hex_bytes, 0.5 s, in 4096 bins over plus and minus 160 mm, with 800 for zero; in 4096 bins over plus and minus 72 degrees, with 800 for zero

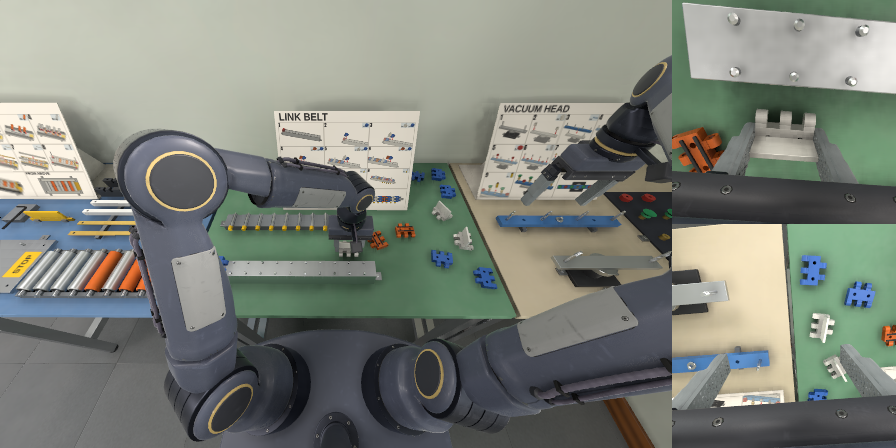R 473 357 335, 0 100 0, -100 0 0, 110. L 36 563 338, -1 100 0, -100 -1 1, 55. Base. Head 0 53. Camera 591, 0 80 60, 100 0 0

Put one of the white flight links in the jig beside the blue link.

8008008008008008000008F5BA14CA8057FDA569A4800800800800800
